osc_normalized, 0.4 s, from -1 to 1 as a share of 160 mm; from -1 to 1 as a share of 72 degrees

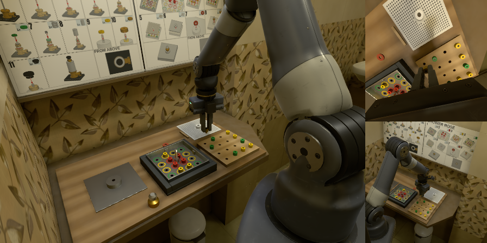R 402 -252 90, -1 0 -100, -66 -75 0, 12. Base. Camera 109 390 492, 46 -75 -47, -87 -50 -5

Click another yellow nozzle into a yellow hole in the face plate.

[0.290, 0.523, -0.003, 0.000, 0.000, 0.000, 1.00, 0.000, 0.000, 0.000]
